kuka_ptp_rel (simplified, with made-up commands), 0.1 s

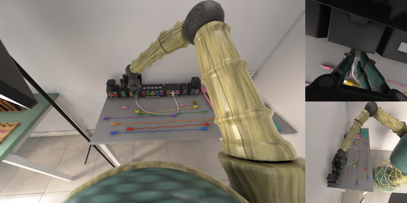R joints 121 -2 37 85 -43 -48 53, 796 105 63, 4 0 -100, 0 -100 0, 16. Torso joints 594. Base. Camera 132 -4 645, 71 -3 -71, -5 -100 0

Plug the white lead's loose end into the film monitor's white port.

PTP_REL {A1 0.99, A2 0.71, A3 0.62, A4 1.21, A5 -0.42, A6 -0.38, A7 0.58}
GRIP(25.9)
SET_torso({t1 -1.4})
